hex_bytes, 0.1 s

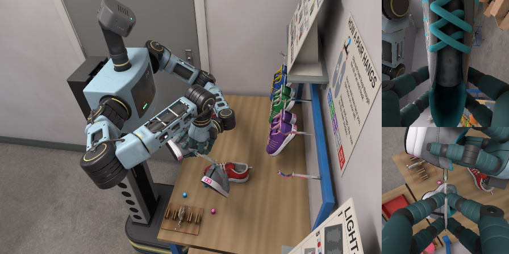R -37 679 631, -4 99 9, 62 -5 79, 0, tips 19 -5 131, 19 7 130, -19 7 130, -19 -6 130. L -116 731 687, -80 2 -60, 1 100 2, 33, tips 18 26 129, 19 -23 129, -19 -22 129, -19 25 129. Base. Camera 1835, -8 67 73, 99 12 0

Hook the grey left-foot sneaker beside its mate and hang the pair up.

800800800800800800FFF8008008008008008008008008008008008008028557FF7AF7FA941D5580080080080080080080080080080080080C800800800
